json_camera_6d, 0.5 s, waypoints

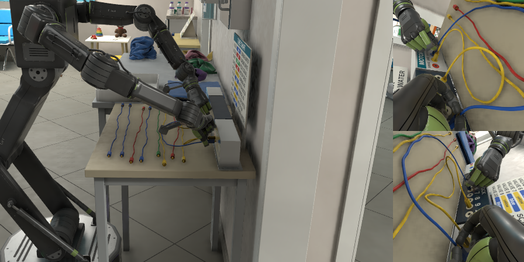R 42 41 1537, 45 74 50, -5 -53 84, 0, tips 19 36 107, 19 54 108, 7 44 64, -10 43 57, -22 42 52. L 32 -37 1747, 45 83 33, -4 -35 94, 0, tips 19 -36 106, 19 -54 108, 7 -44 64, -10 -43 57, -22 -42 52. Base. Camera 597, 3 -94 -34
{"right": {"position": [0.042, 0.041, 1.537], "rotation": [-0.890, 0.409, 0.201, -0.054, -0.533, 0.844], "gripper": 0.000, "thumb": [0.019, 0.036, 0.107], "index": [0.019, 0.054, 0.108], "middle": [0.007, 0.044, 0.064], "ring": [-0.010, 0.043, 0.057], "little": [-0.022, 0.042, 0.052]}, "left": {"position": [0.032, -0.037, 1.747], "rotation": [-0.894, 0.432, 0.122, -0.039, -0.346, 0.937], "gripper": 0.000, "thumb": [0.019, -0.036, 0.106], "index": [0.019, -0.054, 0.108], "middle": [0.007, -0.044, 0.064], "ring": [-0.010, -0.043, 0.057], "little": [-0.022, -0.042, 0.052]}, "base": [0.000, 0.000, 0.000]}

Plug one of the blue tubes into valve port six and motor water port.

{"right": {"position": [0.065, 0.039, 1.533], "rotation": [-0.825, 0.494, 0.275, -0.036, -0.530, 0.847], "gripper": 0.000, "thumb": [0.018, 0.045, 0.102], "index": [0.020, 0.046, 0.103], "middle": [0.007, 0.045, 0.063], "ring": [-0.011, 0.043, 0.057], "little": [-0.022, 0.042, 0.051]}, "left": {"position": [0.057, -0.042, 1.753], "rotation": [-0.830, 0.534, 0.163, -0.042, -0.351, 0.935], "gripper": 0.000, "thumb": [0.018, -0.045, 0.102], "index": [0.020, -0.046, 0.103], "middle": [0.007, -0.045, 0.063], "ring": [-0.011, -0.043, 0.056], "little": [-0.021, -0.042, 0.052]}, "base": [-0.001, 0.000, -0.001]}
